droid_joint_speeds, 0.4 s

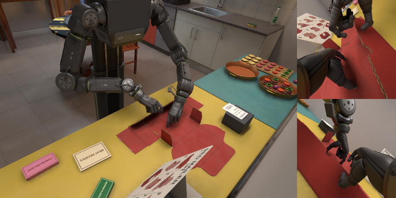R joints -1 30 -46 116 -24 -42 51, 425 -55 59, 41 15 -90, 85 30 44, 24, tips 14 14 90, 13 65 92, 5 37 63, -8 34 56, -18 33 50. L joints 33 20 -55 82 55 -54 -30, 484 5 13, 1 0 -100, -36 93 0, 48, tips 10 2 104, 13 -81 104, 5 -37 63, -8 -34 56, -18 -33 50. Torso joints 805. Base. Camera 915 -619 718, -56 57 -61, 66 74 8

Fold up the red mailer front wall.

[0.05, 0.00, 0.01, -0.14, 0.07, 0.09, -0.01, 0.70, 0.000, 0.000, 0.000, 0.000, 0.000, 0.000, 0.000, 0.000, 0.000, 0.000, 0.000, 0.000, 0.000, 0.000, 0.000, 0.01, -0.01, 0.00, -0.01, 0.00, 0.00, -0.01, 0.62, 0.001, -0.003, 0.000, 0.000, 0.003, 0.000, 0.000, 0.000, 0.000, 0.000, 0.000, 0.000, 0.000, 0.000, 0.000, 0.000, 0.000, 0.000, 0.000]
